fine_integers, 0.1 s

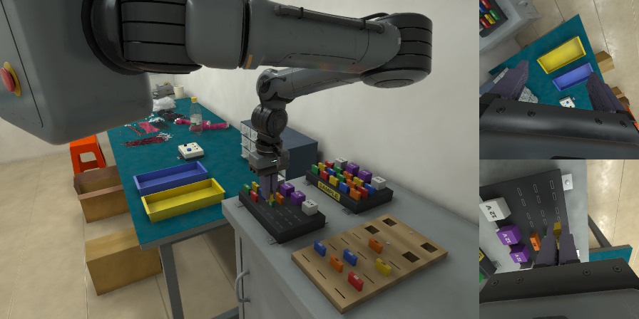R 357 -192 109, 0 0 -100, -91 42 0, 9. L 320 184 415, 0 0 -100, -42 91 0, 94. Base. Camera -226 -577 550, 69 57 -44, 62 -78 -3
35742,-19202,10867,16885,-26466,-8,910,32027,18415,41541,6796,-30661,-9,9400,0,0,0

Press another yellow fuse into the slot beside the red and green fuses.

36980,-16616,9402,16896,-26492,-11,10,32033,18438,41531,6818,-30666,27,9400,-6,10,1
